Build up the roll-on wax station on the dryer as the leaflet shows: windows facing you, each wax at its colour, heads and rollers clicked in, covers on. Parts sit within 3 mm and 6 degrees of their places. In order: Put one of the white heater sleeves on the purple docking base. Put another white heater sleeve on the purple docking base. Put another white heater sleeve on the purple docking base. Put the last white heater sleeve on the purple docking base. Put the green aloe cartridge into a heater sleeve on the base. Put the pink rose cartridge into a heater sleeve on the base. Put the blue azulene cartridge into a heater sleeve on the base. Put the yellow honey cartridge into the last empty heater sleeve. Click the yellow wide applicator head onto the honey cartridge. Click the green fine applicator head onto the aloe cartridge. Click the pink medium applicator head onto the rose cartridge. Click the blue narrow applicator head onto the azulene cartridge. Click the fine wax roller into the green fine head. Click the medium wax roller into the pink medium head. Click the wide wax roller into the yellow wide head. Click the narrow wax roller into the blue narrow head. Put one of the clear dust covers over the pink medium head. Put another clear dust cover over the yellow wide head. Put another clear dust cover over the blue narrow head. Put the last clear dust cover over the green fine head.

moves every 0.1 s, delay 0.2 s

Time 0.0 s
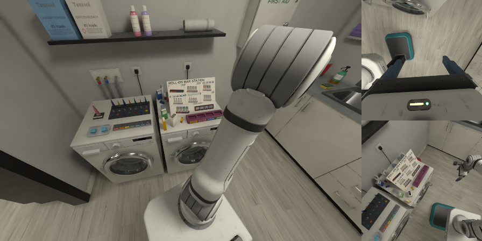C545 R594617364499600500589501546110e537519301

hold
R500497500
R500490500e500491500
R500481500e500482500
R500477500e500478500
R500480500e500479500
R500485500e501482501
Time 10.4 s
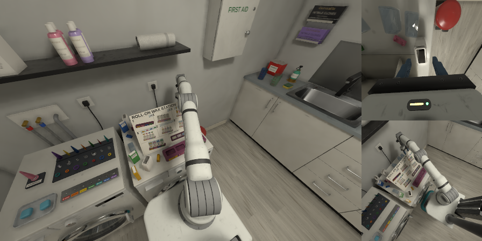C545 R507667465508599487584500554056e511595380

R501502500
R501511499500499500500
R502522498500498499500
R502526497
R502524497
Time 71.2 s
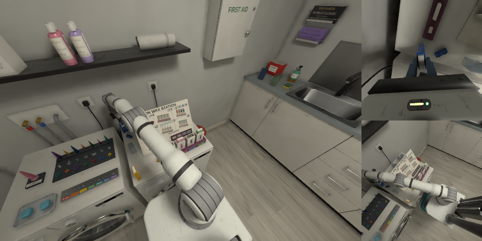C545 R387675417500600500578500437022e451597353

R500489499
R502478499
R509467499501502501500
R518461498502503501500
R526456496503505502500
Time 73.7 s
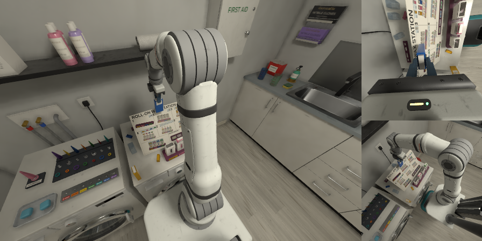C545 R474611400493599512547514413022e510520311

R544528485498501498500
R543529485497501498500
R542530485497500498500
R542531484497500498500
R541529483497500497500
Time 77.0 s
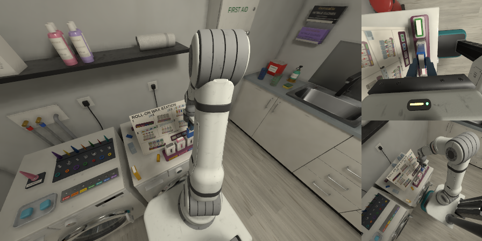C545 R518650382502600501547500412021e519523320

R500526500
R500521500
R500514500
R500506500
hold
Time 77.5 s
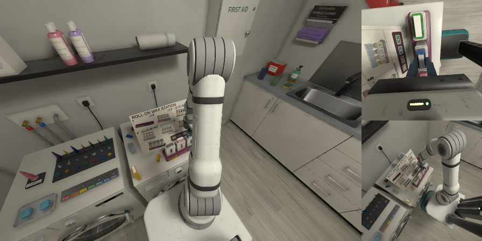C545 R518664382502600501547500412021e519528330

hold
R500500500500499500513
hold
hold
hold
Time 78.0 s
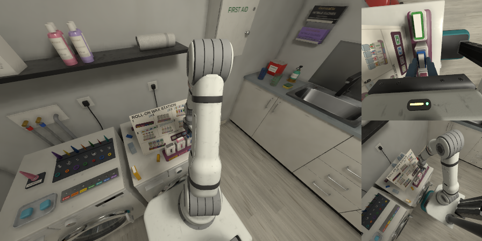C545 R518665382502600501548500412029e519528330

R500494499
R500483499
R497476498500499500500
R492475494500496500500
R482481488499490500506
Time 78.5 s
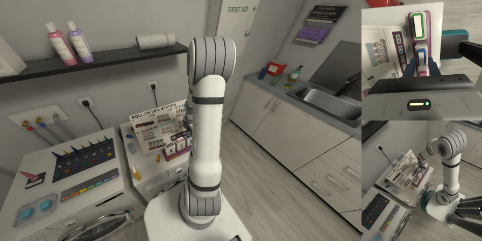C545 R518659381502600501549500413034e519525325

R470488480499483500500
R460494473499478500500
R456499470500475501500
R454504469500474501500
R454506469499474500500
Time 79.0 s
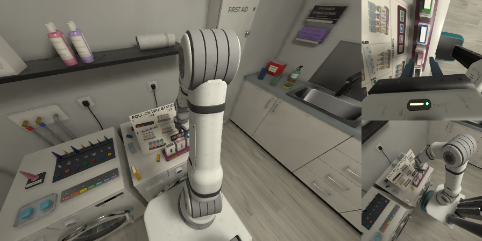C545 R503653372502600501571499429040e515521315

R454507469499474500500
R454508469499474501500
R454508469499474501500
R454509469499474501500
R454509468499474501500
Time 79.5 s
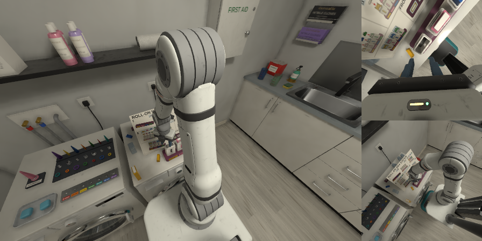C545 R479656355501600501596499471040e506520309

R454509469499474501500
R454510469499474501500
R454510469500474501500
R455510470500475501500
R457511471499476501500
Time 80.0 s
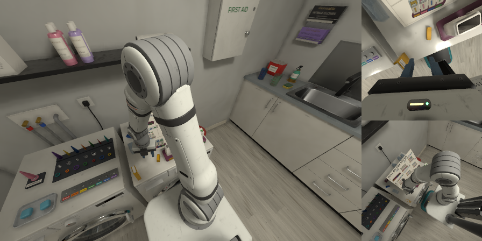C545 R455661338501600501598499519040e494523307

R464510476499480501500
R474508482499485500500
R484505489499491500500
R493502495500496501500
R498500499
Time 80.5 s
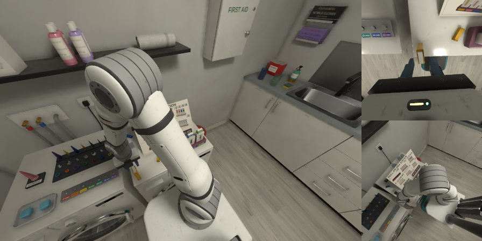C545 R437666326501600500585499553040e480527304

hold
hold
hold
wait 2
R500501501
hold
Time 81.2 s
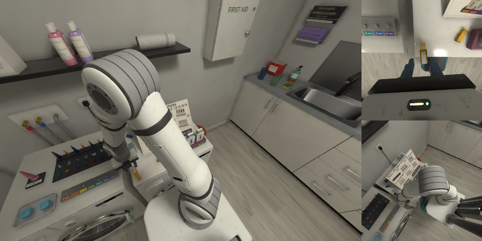C545 R436666325500600501584500555040e479527304

R500500500
hold
R501501499
R503508500
R506516500499500500500
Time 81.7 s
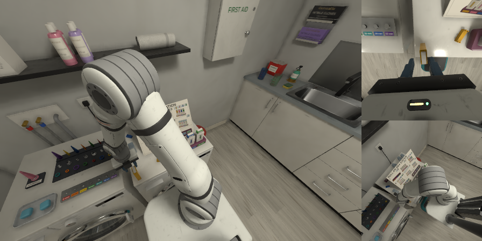C545 R436666325500600501584500555040e479527304

R504520500
R501519500
R500512500
R500505500500500500460
hold
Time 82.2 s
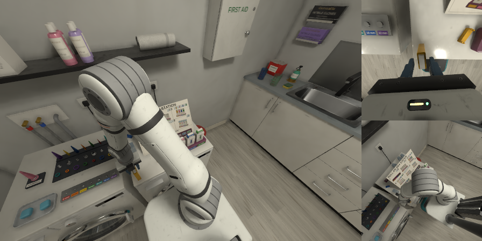C545 R437675325500600500584500555040e473532307

hold
hold
hold
hold
R500498500
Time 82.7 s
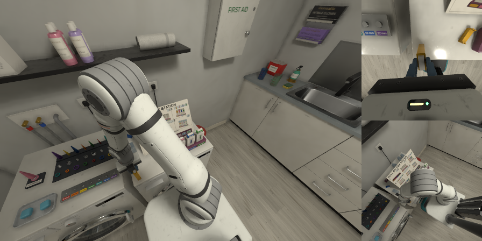C545 R437675325500600500584500555022e472532308

R501490500
R502480500
R506472504500494500500
R512469510500487500500
R519467517500480501500
R525466521500474501500
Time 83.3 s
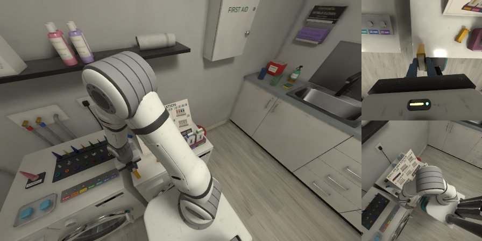C545 R438668326500600500582500558022e479528305

R528468523500471501500
R528472524501470500500
R529476524501470500500
R530478525501470500500
R532480526501470500500
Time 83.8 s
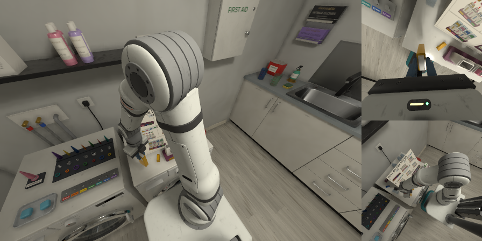C545 R451651337498600499546502589022e498520301

R533483527501470499500
R535488528502470499500
R537492529502471499500
R537497528502473498500
R534502526502476497500
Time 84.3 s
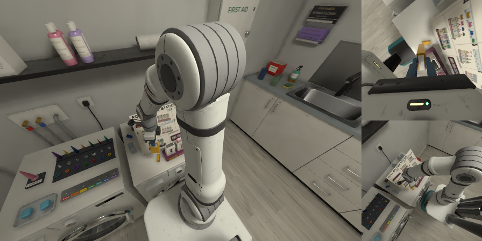C545 R468641351497600499492501600022e510518298

R526504520501481498500
R518504514501487499500
R509503507501493499500
R503501502
hold
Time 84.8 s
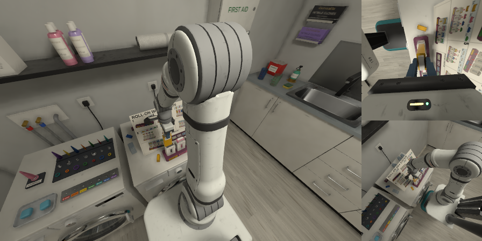C545 R484642363500600500453500588022e512518302

hold
R501501500
R502503500499500500500
R502505500
R501506500
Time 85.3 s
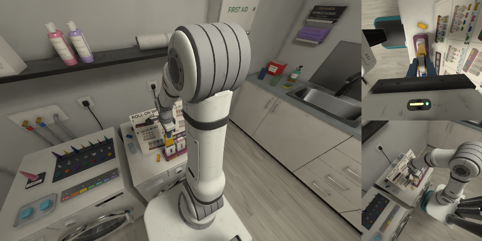C545 R484642363500600500452500588022e512518302

R500506500
R500508500
R500516500
R500523500
R499527500
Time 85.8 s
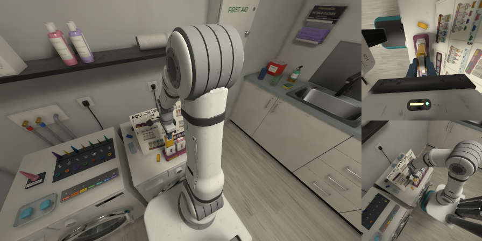C545 R485647363500600500452500588022e510519307

R499527500
R500527500
R500525500
R500520500
R500514500
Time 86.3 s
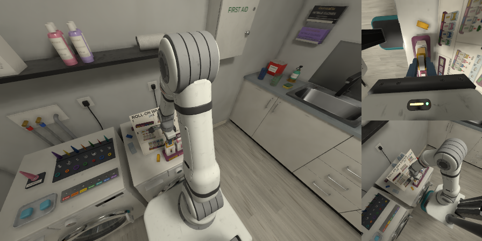C545 R485660363500600499452501588022e505523317

R500507500
hold
hold
R500501500500500500513
hold
hold
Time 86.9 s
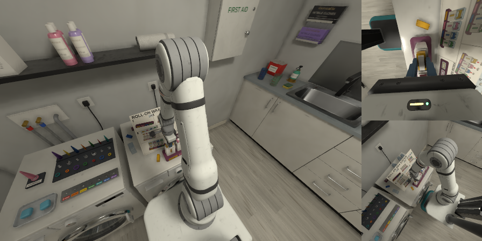C545 R485666363500600499452501588022e503526323

hold
hold
hold
R500494500
R500485500
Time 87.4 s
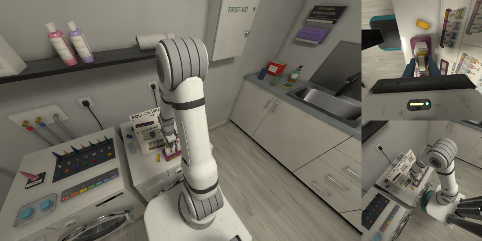C545 R485667363500600499452501588035e503526323

R498479499500501500500
R494479498500502499500
R485485498500504499534
R474493496500506498500
R468504493500509497500
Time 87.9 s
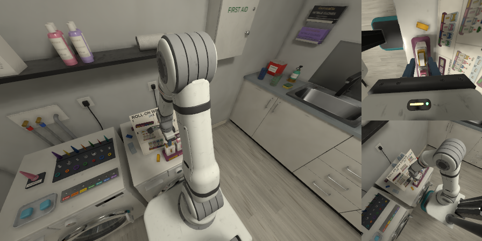C545 R482658363501600500455501589037e505522315

R467516492501511496500
R472528491501513495500
R479538491502514494500
R486544491502514493500
R491543492502512494500
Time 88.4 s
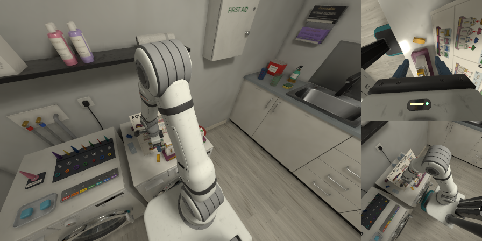C545 R468666359509600500472502596069e494526319

R494536494502510495500
R497527495502507496500
R499516496502504498500
R499506499
R500501500
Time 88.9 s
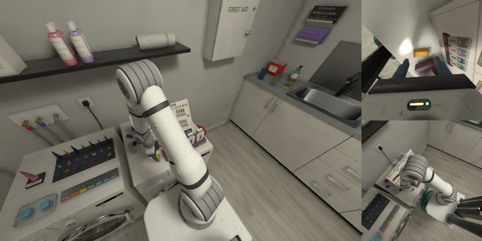C545 R464685355520598501490501600069e476540330

hold
hold
R502509500
R503519499500501500500
R502524500
R500521500
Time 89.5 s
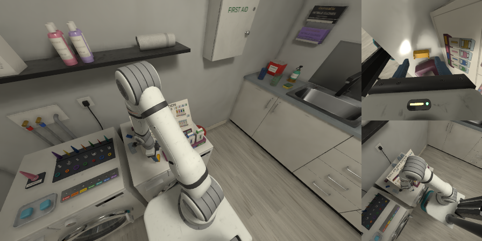C545 R464689355520598502491500600069e473544334

R500513500
R500504500500500500460
R500500500500500500460
R500500500500500500460
R500500500500500500460
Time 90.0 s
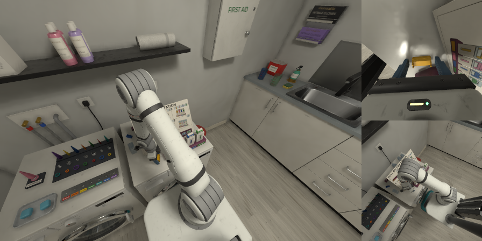C545 R465696355520598502492500600069e470548337

R500500500500500500460
R500500499500500500490
R500498499500500500490
R500489500500500500490
R500478500
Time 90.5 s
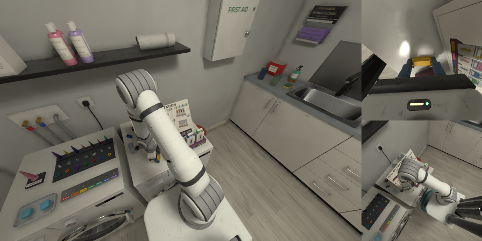C545 R464696355520598502492500600050e470549337

R499466499500505500500
R498458498500511501500
R499451498500518501500
R502448500500525501500
R507449503501530501500
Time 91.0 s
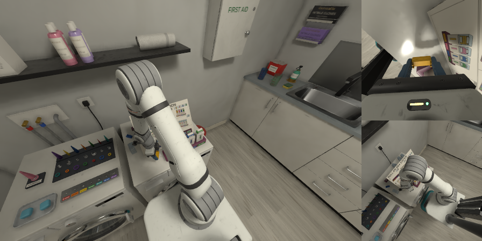C545 R464683355519598500500500600050e477538329

R513453506500533501500
R521464509499534500500
R528476513499534500500
R532489516499533499500
R533498516498531499500
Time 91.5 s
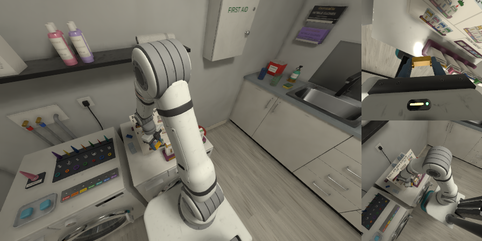C545 R471656357514598490558500582050e497525317

R527502513498524499500
R518503510499516499500
R509502505
R503501501500502499500
hold
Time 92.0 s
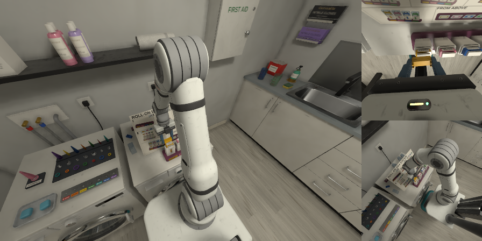C545 R483655364509598482587501550050e503525321

hold
R501505498
R501511497501500501500
R501511498
R500508499
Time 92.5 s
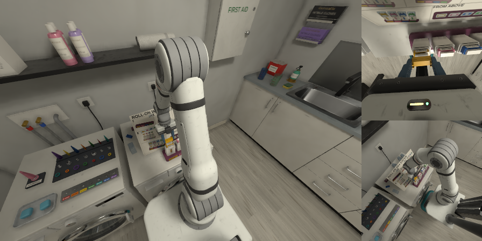C545 R484656364510598482588500548050e503526322

R500507499
R500508499
R500512500
R500516500
R500515500
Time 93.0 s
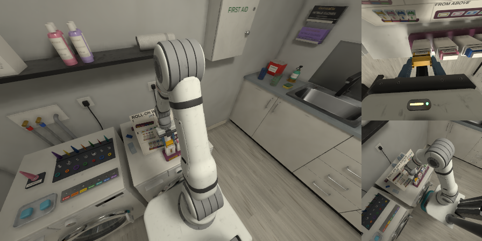C545 R484661363509598483588500548050e501527326

R500510500
R500506500
R500502500
R500501500
hold
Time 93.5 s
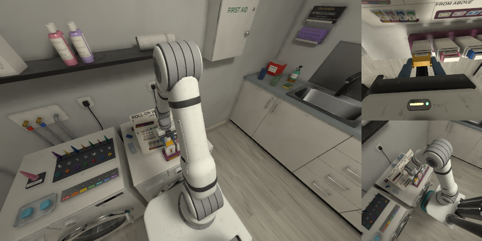C545 R484663364509598483588500548050e501528327

R500501500
hold
R500501500500500500510
R500501500500500500508
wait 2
R500498500
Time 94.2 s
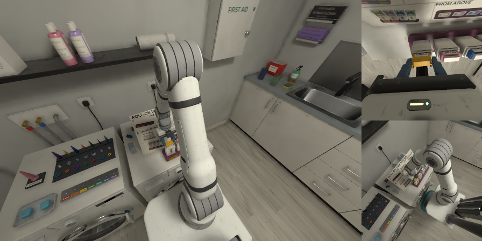C545 R485663363509598483588500548058e501528326

R500487500
R500476501
R498469505
R494466512500500500510
R487465524501501500500
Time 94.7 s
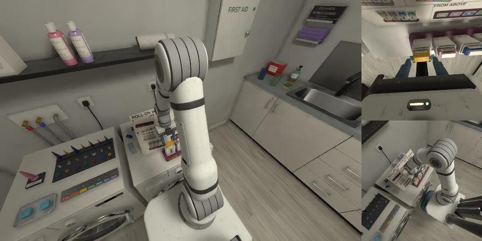C545 R484654364509598483588500548058e503525321

R481465534
R478468540502501501500
R477471543
R477474544502501501500
R476476545502501501500
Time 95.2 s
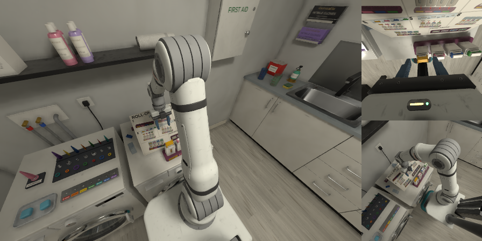C545 R475638380508599485588500547062e503524320

R475479546502501501500
R475483547502501501500
R475491548
R475501546501500501500
R478517540
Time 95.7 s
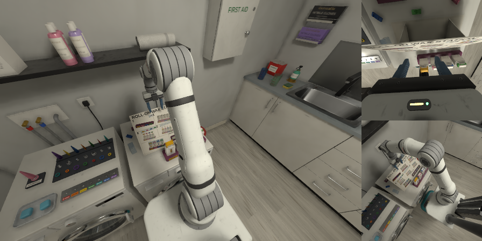C545 R461626408506599488589500545068e495535336

R481530532499500500500
R485542524497500499500
R489549518495500498500
R492553513494500497500
R493554511493500496500
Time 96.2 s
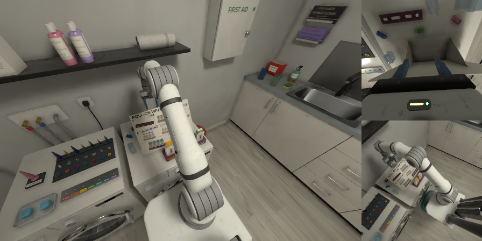C545 R451643424508598483589501545068e486555354

R494555508493501496500
R495556506493501496500
R497554503494500497500
R498550501494500497500
R499539500495501498500
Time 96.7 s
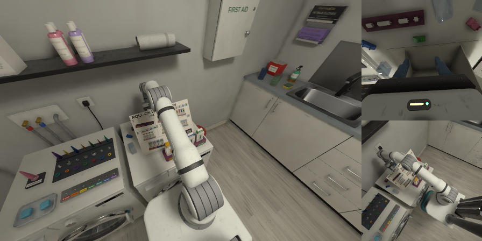C545 R448670428514595471590500545068e480578366

R499528499497501499500
R500514499
hold
hold
hold
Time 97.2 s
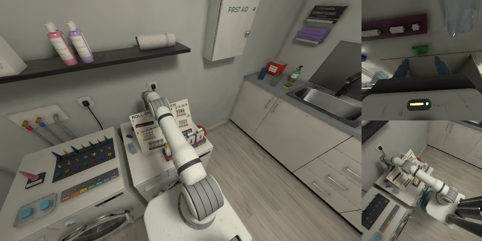C545 R448686427517592465590500544068e477597371

R498509500500499499500
R496519500
R497524500
R499521501
R500513500
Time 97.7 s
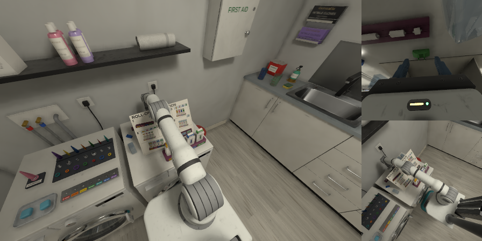C545 R447691428518592465590500545068e476600371

hold
hold
R500500500500499500460
R500500500500499500460
R500500500500500500460
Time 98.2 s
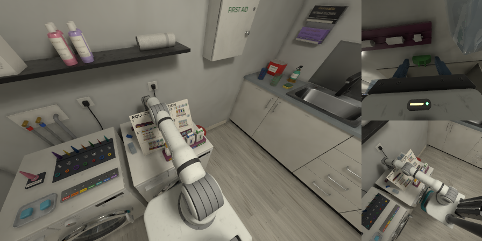C545 R447696428518592465589500545068e475606372

hold
R500499499500500500460
R500500500500500500460
R500498500500500500490
R501489500500500500490
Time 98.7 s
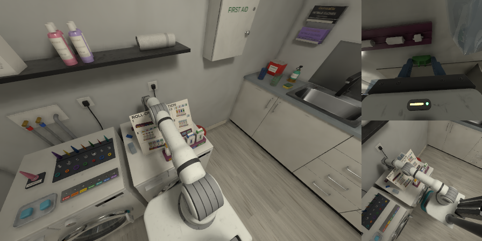C545 R447696428518592465589500545050e475605372

R501477500501500500490
R505464501
R509455502502500501500
R514450503504500502500
R518448503505501502500
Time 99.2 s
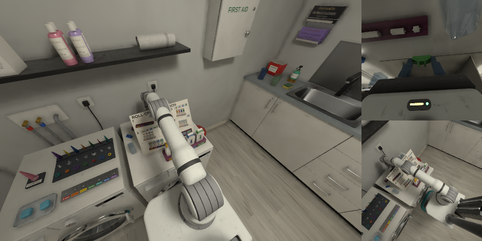C545 R448684428518592466589499545050e476598371

R520448502506501502500
R521448501506500502500
R523448500506500502500
R524449499506501502500
R525450498506500502500
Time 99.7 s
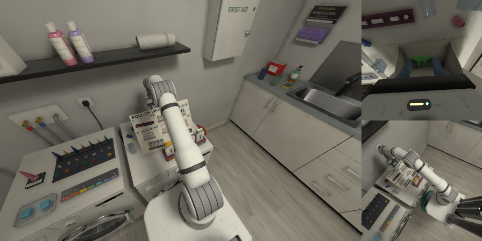C545 R458656430513596476590498544050e485570364

R526451497505499502500
R528454495503500502500
R531460493501500501500
R535471487
R539484480498500499500
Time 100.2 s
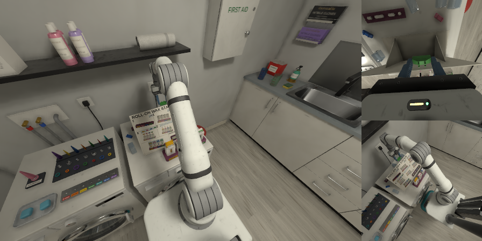C545 R472630428509598485590498544050e496549353

R543499475496500498500
R545512473495500497500
R545521473495500497500
R544524474495499498500
R543526475495499498500
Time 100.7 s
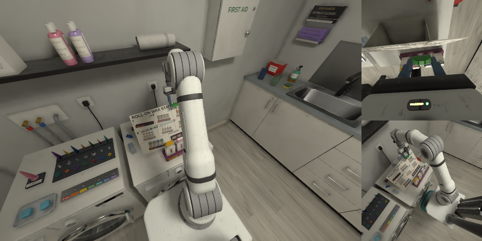C545 R495628416511597480590498544050e506538344

R543528475495499497500
R542529476495499497500
R542529476496499498500
R541529477496498498500
R538527479495498498500
